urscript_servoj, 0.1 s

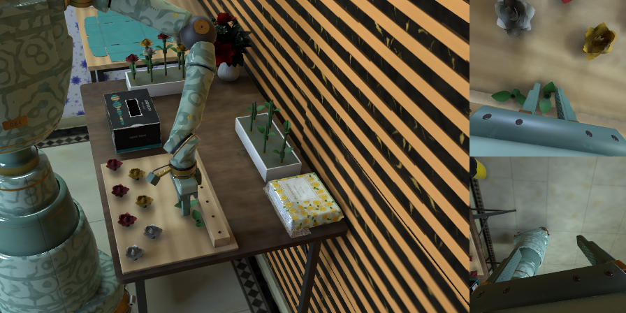R joints 64 67 -62 126 120 -118 95, 368 -298 283, 0 0 -100, 0 -100 0, 110. L joints 65 51 -104 88 86 -63 -40, 406 318 27, -1 0 -100, -97 25 1, 30. Torso joints 399. Base. Camera 1339 -184 1040, -64 45 -62, 55 83 4
servoj([1.1112, 1.1638, -1.0861, 2.1914, 2.0937, -2.0663, 1.6646]) # right
rq_move(0) # right
servoj([1.1259, 0.8869, -1.8135, 1.5431, 1.4971, -1.1023, -0.7013]) # left
rq_move(185) # left
set_torso([0.399])
set_base([0.000, 0.000, 0.0000])

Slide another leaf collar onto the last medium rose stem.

servoj([1.1258, 0.8840, -1.8135, 1.5419, 1.4980, -1.1037, -0.6998]) # left
rq_move(254) # left
set_base([0.000, 0.000, 0.0002])
